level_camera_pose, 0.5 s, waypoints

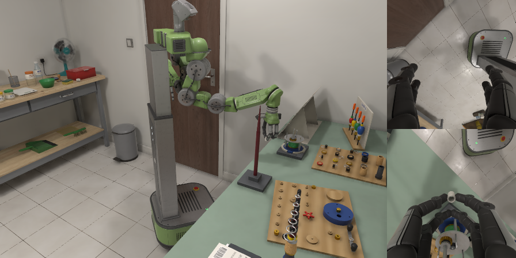R 407 708 1434, 0 100 0, -18 0 98, 11, tips 18 -13 146, 18 14 146, -18 5 146, -18 -7 146. L -216 697 2171, 0 100 0, 29 0 -96, 126, tips 18 74 147, 18 -74 147, -18 -74 147, -18 74 147. Base. Camera 820, -1 41 91, 100 3 0
R602677608500600500482500598011t500500500i500500500m500500500r500500500 L446674793500600500529500404126t500500500i500500500m500500500r500500500 B500500500

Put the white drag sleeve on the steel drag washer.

R622657610500600500470500596000t500508497i500488496m500489494r500511495
